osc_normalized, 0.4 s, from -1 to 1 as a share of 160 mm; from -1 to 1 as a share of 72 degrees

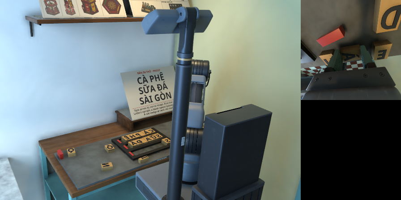R 363 -276 40, 0 -1 -100, 4 -100 1, 49. Base. Camera -711 695 790, 79 -50 -35, -52 -85 4

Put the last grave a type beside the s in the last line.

[0.006, 0.049, 0.222, 0.000, 0.000, 0.053, 0.15, 0.000, 0.000, 0.000]
